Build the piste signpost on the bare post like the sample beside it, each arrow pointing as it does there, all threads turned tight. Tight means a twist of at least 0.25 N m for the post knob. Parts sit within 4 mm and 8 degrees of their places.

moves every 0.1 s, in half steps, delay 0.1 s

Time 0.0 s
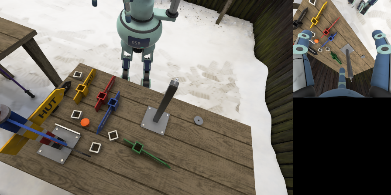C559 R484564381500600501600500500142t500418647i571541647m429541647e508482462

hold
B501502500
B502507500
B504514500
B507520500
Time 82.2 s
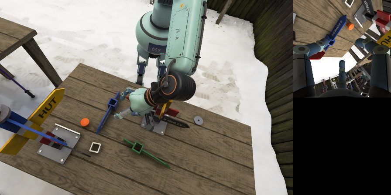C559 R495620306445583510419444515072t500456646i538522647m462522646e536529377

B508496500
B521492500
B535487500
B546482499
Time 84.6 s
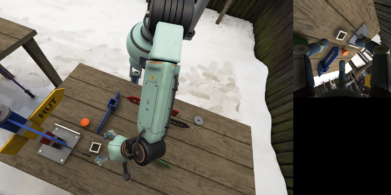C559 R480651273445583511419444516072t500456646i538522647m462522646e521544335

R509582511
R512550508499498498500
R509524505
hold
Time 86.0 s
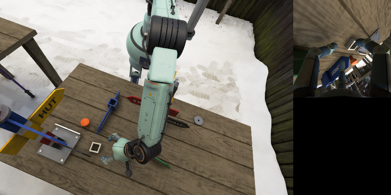C559 R482668275445583511418444516055t500483648i538522647m461522646e521557332

hold
hold
R496502502
R494506502
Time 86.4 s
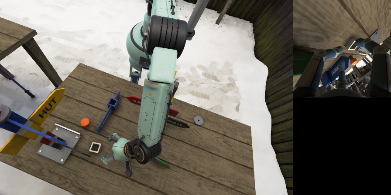C559 R482668275445583511418444516046t500495645i538522647m461522646e521557332

R488510503
R479514502
R474518505
R472522506
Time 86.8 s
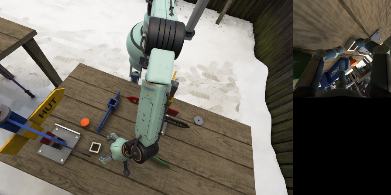C559 R479670275445583511419444516046t500495645i538522647m461522646e520558332

R472522506
R472522506
R474520505
R477518503
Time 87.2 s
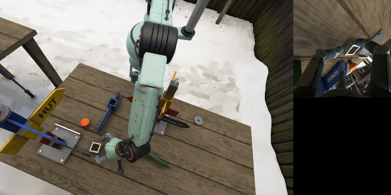C559 R473674277445583511418444516046t500495645i538522647m461522646e516562331

R484512503
R490508502
R494504502
R498502501
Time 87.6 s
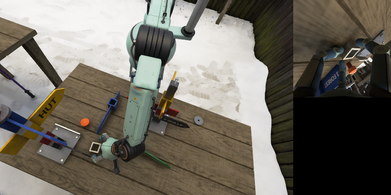C559 R469677277445583511418444516046t500495645i538522647m461522646e514564331

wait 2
Ri491495500m510495500
Ri488493501m511494501
Ri488493501m511494501
Ri488493500m512493500
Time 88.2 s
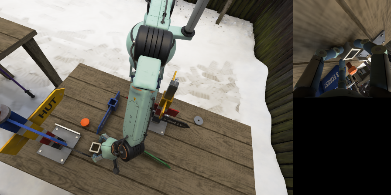C559 R469678277445583511418444516037t500495645i532518647m468519647e514564331

Ri487493499m512493500
Ri486493498m513493499
Ri485493497m516494497
Ri486495496
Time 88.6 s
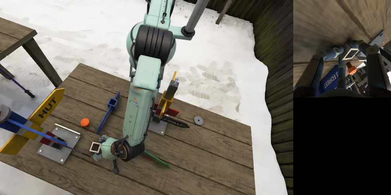C559 R469677277445583511419444516028t500495645i527513650m472514650e514564331

hold
Ri485496496
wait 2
R506494499
R513480499
R524458496
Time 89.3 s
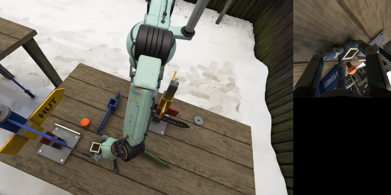C559 R470677277445583511419444516027t500495645i527512650m472513650e514563331

R540438496500502500500
R556420504503504501500
R569408514503506501500
R576404526504508500500
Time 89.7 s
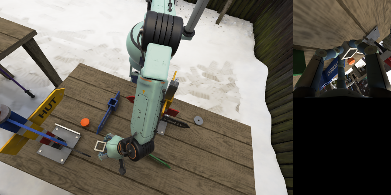C559 R478664277445583512419444516027t500495645i527511650m472512650e519553333

R577404537505510502500
R576402541505510502500
R574402545505510502500
R572398545503508503500
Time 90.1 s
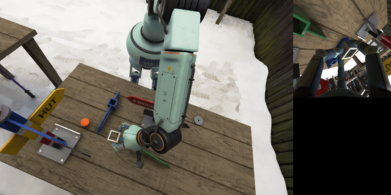C559 R494643285445582517421442520027t500495645i527511650m472512650e528534339

R566400541503508501500
R563394534
R559390527500504500500
R558386523497504499500
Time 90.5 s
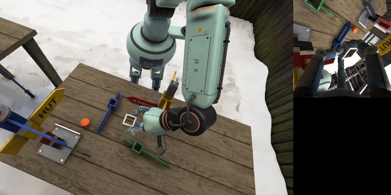C559 R509620294445581520422441523027t500495645i527511650m472512650e535517350

R557384521497502499500
R556384524497500499500
R558388528498500501500
R563394536498502501500
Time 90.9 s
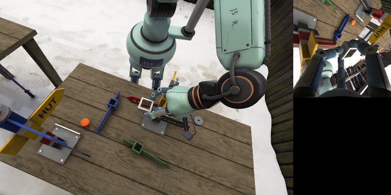C559 R521596299445582518422443525027t500495645i527511650m472512650e538504363

R568406547498502501500
R572434556499502498500
R572460561501504497500
R556484550504504498500
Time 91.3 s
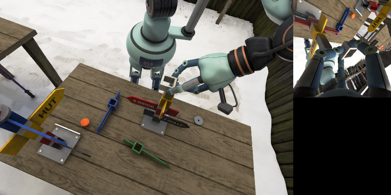C559 R536576309446582516422443527027t500495645i527511650m472512650e541496376

R536498533
R515504515501502497500
R504502505
hold
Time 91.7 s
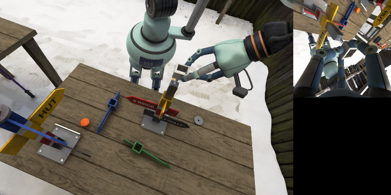C559 R544574317447583518422444528027t500495645i527511650m472512650e542494380

hold
R500510500
R500522500501502502500
R499540498502504506500
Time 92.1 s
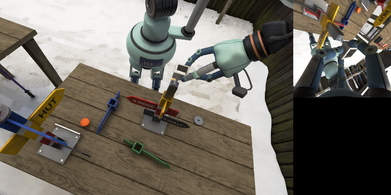C559 R544575317448583518422444528027t500495645i527511650m472512650e542494380

R498552496
R498546496502502504500
R499536498
R500532500
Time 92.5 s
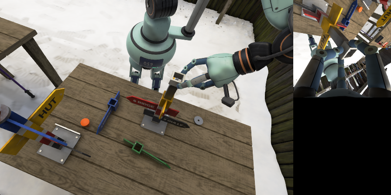C559 R544584317445581521424441529027t500495645i527511650m472512650e544497375

R500532500
R500544500
R500558500
R500568500
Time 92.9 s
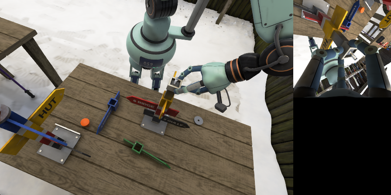C559 R544592317445581521425441529027t500495645i527511650m472512650e546499372

R500566500
R500550500
R500532500
R500516500
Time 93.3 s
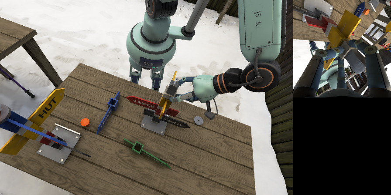C559 R544605317445581521425441529027t500495645i527511650m472512650e548504367

hold
hold
Ri508505500m492505500
Rt500501500i514508500m486508500
Ri515508500m485508500
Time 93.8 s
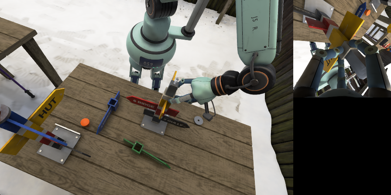C559 R544607317445581521425441529028t500495645i528512650m472513650e548504366

Ri513508499m487508499
Ri503505498m497504498
Ri498502498m502502498
Rm504500499
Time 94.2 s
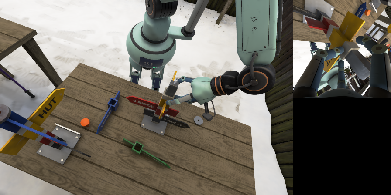C559 R544608317445581521425441529051t500496645i543521649m457522649e548504366

Rt500499500
Ri499500500
hold
Ri499501499m501500499
hold
R500498500t500488502i489495499m511494499
R507488497t500472502i494497500m506497500
R518476490
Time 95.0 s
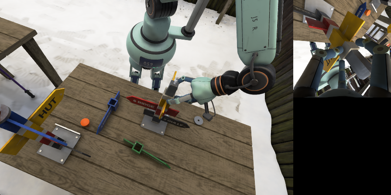C559 R544607317445581521425441529046t500493645i537521647m463521647e548504366

R531458471498502496500t500479500
R534448448498506490500
R510468417498510479500
R473498396496512471500
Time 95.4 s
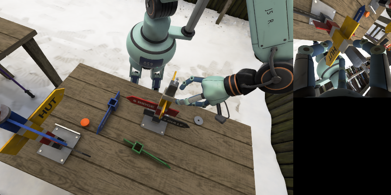C559 R550599311448583521423444531059t500464647i533519647m467518647e549505366

R427522407498510470500
R396536436501506471500
R379542478506504473500
R374544511509500476500
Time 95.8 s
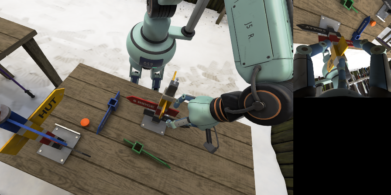C559 R538602292469592525415462537060t500462647i533519647m467518647e540512355

R379550532508498479500
R386558543507498482500
R393568544506498482500
R398576542504498483500
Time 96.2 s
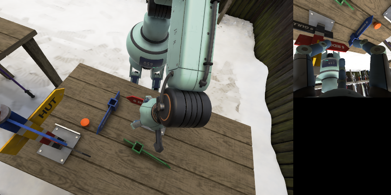C559 R512614297485594531410474535060t500462647i533519647m467519647e525513354

R400582541501500482500
R399584539499500483500
R396580542497498484500
R397578544497498484500
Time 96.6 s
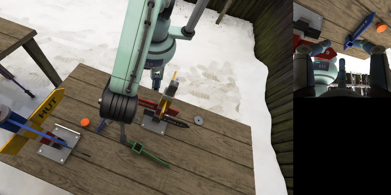C559 R490631306498594533407486534060t500462647i533519647m467519647e510519351

R408574544496498485500
R425570543495498489500
R453558533495500493500
R481544521
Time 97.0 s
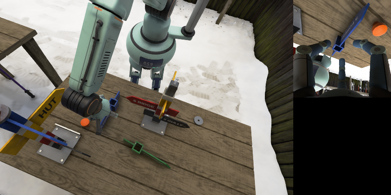C559 R469649316510595530406499533060t500462647i533519647m467519647e493529350

R494524511
hold
hold
hold
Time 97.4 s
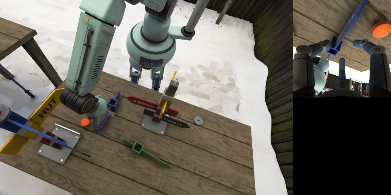C559 R467654318510595529406500533060t500462647i533519647m467519647e492530350

R503506501t500512500i489494500m511494500
R504516505
R507530510t500506500i496498499m502499499
R508542514t500509497i488493495m513493495
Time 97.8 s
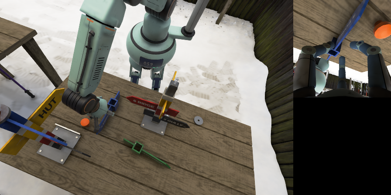C559 R468656319510595529406500533040t500472647i524514647m476514647e492531349

R509550516t500503500i498498500m503499500
R508550514t500509497i489493496m512493496
R506540513t500516493i481489490m519489489
R503524507t500498501i503502501m497502501
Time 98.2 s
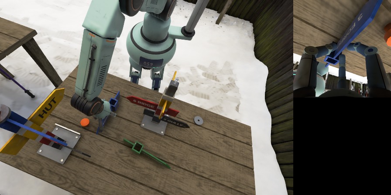C559 R470667322510595529406500533022t500480644i516509644m484509644e490536347

R502512504i510506505
R501504502t500489505i515508507m485508507
Rt500496502i506503503m493503503
Rm498501501
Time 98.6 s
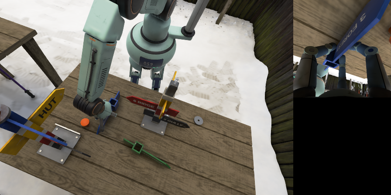C559 R470669323510595529406500533033t500475647i522512647m479513646e490538346

hold
Rt500506500i494497500m505497500
hold
Rt500506499i494497499m505497499
Rt500506499i494497499m505497499
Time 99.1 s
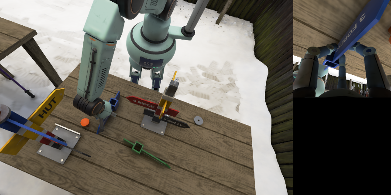C559 R470669323510595529406500533025t500480647i518510647m482511647e490538346

Rt500506500i495497500m505497500
Ri496497500
Rt500505500i495497500m504498500
Rt500499500i495497500m505497500
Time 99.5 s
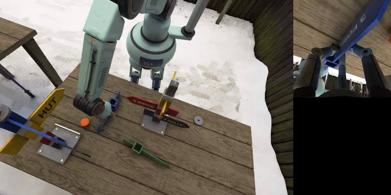C559 R470669323510595529406500533013t500486647i512507647m487508647e490538346

Ri495497500
Rm505497500
Ri500499499m505497499
Ri501500499m505497499
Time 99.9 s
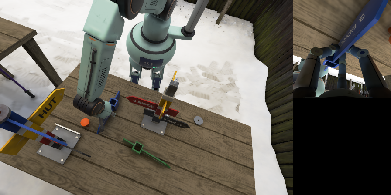C559 R470669323510595529406500533007t500484647i508505647m492505647e490538346

Rt500509496i489493494m510494494
Rt500521489i474485482m522486482
Rt500530480i465480467m532481467
Rt500530479i465480464m533480465
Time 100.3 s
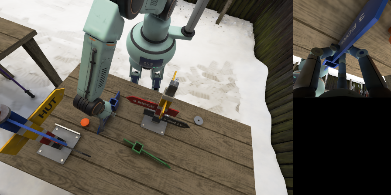C559 R470669323510595529406500533001t500487646i505503646m495503646e490538346

R500496500t500530479m533481465
R500482500
R502462499500498500500
R507434495500492500500
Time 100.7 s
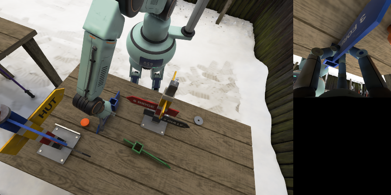C559 R470665323510595529406500533000t500488646i505503645m495503645e491534348

R516410491502484499500
R530390483504472500500
R541386478504460500500
R551386476504450500500
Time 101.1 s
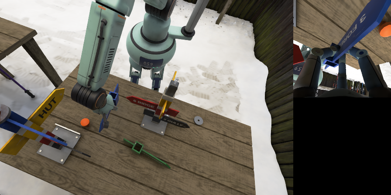C559 R475646320505595531401499517000t500488646i505503645m495503645e497524351

R555392476507448501500
R560394478508448503500
R565394479505450502500
R570398481505454502500
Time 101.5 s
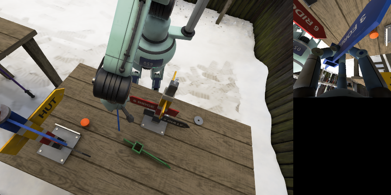C559 R487622315490594534403498478000t500488646i505503645m495503645e511510358

R575400483505456502500
R584400483504458500500
R589404484502462499500
R590408486500464500500
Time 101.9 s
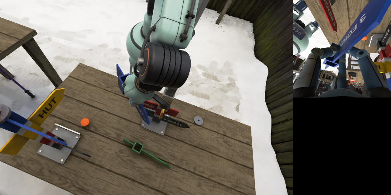C559 R504600312478593530415497447000t500488646i505503645m495503645e523500367

R592408487500462500500
R591410489500462500500
R590410492500462500500
R594414497500460500500
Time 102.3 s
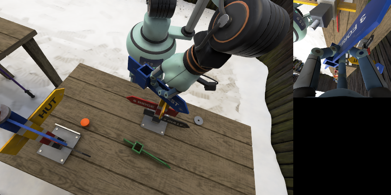C559 R526577309469593521437496422000t500488646i505503645m495503645e532493378

R600428505500460500500
R600454516501464497500
R590476522503470497500
R568496521505480496500
